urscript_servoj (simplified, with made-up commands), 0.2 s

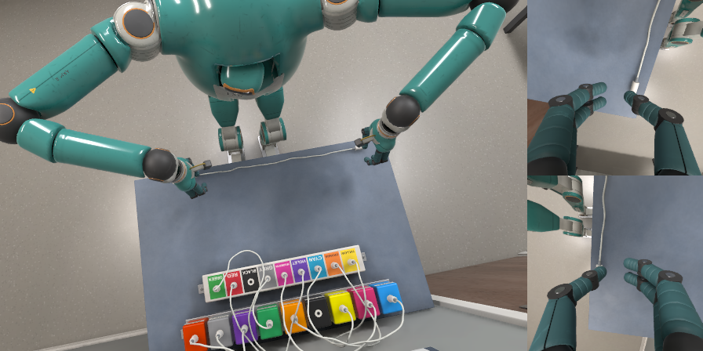R joints 90 81 -78 131 94 -68 60, 356 -196 86, -7 17 -98, 99 15 -5, 24, tips 0 -21 145, 12 20 146, -12 20 146. L joints 95 98 -91 133 87 -64 64, 364 315 86, 6 -4 -100, -99 -13 -5, 24, tips 0 21 145, 12 -20 147, -12 -20 146. Torso joints 438. Base. Camera 618 -48 992, -26 5 -97, 18 98 0
right: servoj([1.5637, 1.4115, -1.3683, 2.2823, 1.6351, -1.1890, 1.0475])
right: rq_move(207)
right: set_thumb([0.000, -0.021, 0.145])
right: set_index([0.012, 0.020, 0.146])
right: set_middle([-0.012, 0.020, 0.146])
left: servoj([1.6602, 1.7188, -1.5867, 2.3205, 1.5184, -1.1162, 1.1088])
left: rq_move(206)
left: set_thumb([0.000, 0.021, 0.145])
left: set_index([0.012, -0.020, 0.147])
left: set_middle([-0.012, -0.020, 0.146])
set_torso([0.438])
set_base([0.000, 0.000, 0.0000])

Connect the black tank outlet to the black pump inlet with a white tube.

right: servoj([1.5875, 1.3769, -1.4479, 2.3567, 1.4974, -1.2649, 1.1791])
right: rq_move(206)
right: set_thumb([0.000, -0.021, 0.146])
right: set_index([0.012, 0.021, 0.147])
right: set_middle([-0.012, 0.020, 0.147])
left: servoj([1.6315, 1.6836, -1.6114, 2.3403, 1.4900, -1.1554, 1.0860])
left: rq_move(207)
left: set_thumb([0.000, 0.022, 0.146])
left: set_index([0.012, -0.019, 0.147])
set_torso([0.439])
